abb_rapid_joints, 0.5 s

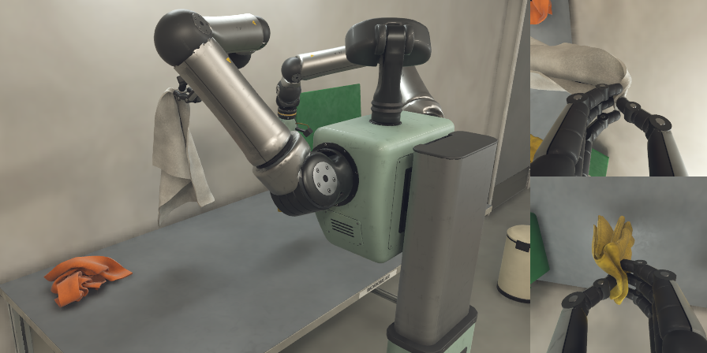R joints 133 32 -130 101 -70 24 48, 571 -247 293, 12 -7 -99, -21 97 -10, 7, tips 0 -10 143, 23 11 145, 0 15 147, -23 9 145. L joints 153 33 -111 120 -72 -8 -3, 590 132 561, 87 -1 -49, 49 4 87, 2, tips 0 6 143, 23 -4 144, 0 -14 147, -23 -3 144. Torso joints 746. Base. Camera -531 963 814, 66 -67 -34, -71 -70 2
T_ROB_R: MoveAbsJ [133.3,32.4,-130.3,100.5,-70.1,24.3,48.4], vmax, fine, tool0;
T_ROB_R: g_MoveTo 7.3;
T_ROB_R: Set_thumb [0.0,-10.1,142.9];
T_ROB_R: Set_index [23.0,10.5,145.1];
T_ROB_R: Set_middle [0.0,14.9,146.8];
T_ROB_R: Set_ring [-23.0,9.0,144.8];
T_ROB_L: MoveAbsJ [152.9,32.9,-110.7,119.5,-71.5,-7.8,-2.5], vmax, fine, tool0;
T_ROB_L: g_MoveTo 1.9;
T_ROB_L: Set_thumb [0.0,5.9,142.9];
T_ROB_L: Set_index [23.0,-3.6,144.0];
T_ROB_L: Set_middle [0.0,-13.7,147.0];
T_ROB_L: Set_ring [-23.0,-2.7,143.9];
Set_torso [746.3];
Set_base [0.0,0.0,0.0];

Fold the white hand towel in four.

T_ROB_R: MoveAbsJ [133.4,31.9,-131.8,95.5,-68.5,23.5,22.4], vmax, fine, tool0;
T_ROB_R: g_MoveTo 0.0;
T_ROB_R: Set_thumb [0.0,-0.9,138.8];
T_ROB_R: Set_index [23.0,5.9,143.4];
T_ROB_R: Set_middle [0.0,6.3,144.1];
T_ROB_R: Set_ring [-23.0,5.5,144.2];
T_ROB_L: MoveAbsJ [153.0,32.9,-110.7,119.5,-71.5,-7.8,-2.5], vmax, fine, tool0;
T_ROB_L: g_MoveTo 0.0;
T_ROB_L: Set_thumb [0.0,-4.1,137.8];
T_ROB_L: Set_index [23.0,-1.5,143.1];
T_ROB_L: Set_middle [0.0,-2.6,143.1];
T_ROB_L: Set_ring [-23.0,-2.4,143.9];
Set_base [0.0,-0.1,0.0];
